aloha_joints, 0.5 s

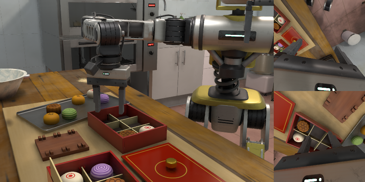R joints 98 68 -95 104 -87 91 32, 424 -335 103, 0 0 -100, 8 -100 0, 58. L joints 125 23 -92 89 122 -102 69, 398 68 312, 0 0 -100, 0 100 0, 110. Torso joints 335. Base. Camera 1115 -53 386, -92 -27 -30, -28 96 1
[2.184, 0.410, -1.606, 1.555, 2.138, -1.780, 1.197, 1.00, 1.704, 1.182, -1.660, 1.819, -1.514, 1.593, 0.551, 0.53, 0.335, 0.000, 0.000, 0.000]

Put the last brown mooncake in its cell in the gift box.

[2.185, 0.410, -1.606, 1.555, 2.137, -1.781, 1.197, 1.00, 1.689, 1.484, -1.621, 1.783, -1.546, 1.636, 0.225, 0.53, 0.335, 0.000, 0.000, 0.000]
